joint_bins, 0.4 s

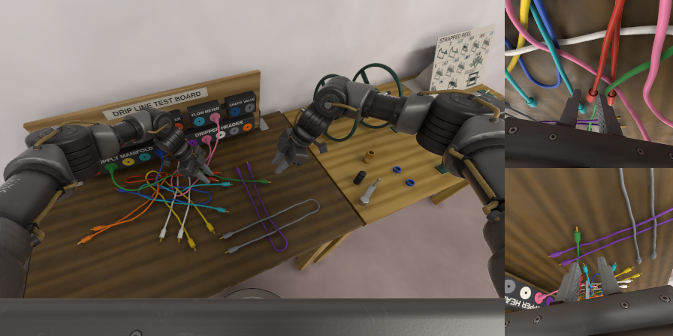R joints 78 23 -93 81 -62 7 47, 551 -84 140, -7 41 -91, -98 -17 0, 28. L joints 68 22 -93 54 -60 16 18, 577 168 33, -11 -45 -89, 97 -23 0, 26. Torso joints 857. Base. Head 0 54. Camera 123 0 723, 58 0 -81, 0 -100 0

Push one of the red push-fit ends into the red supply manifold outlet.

128 128 128 128 128 128 128 65 127 127 128 124 130 130 128 51 128 128 128 128 128 128
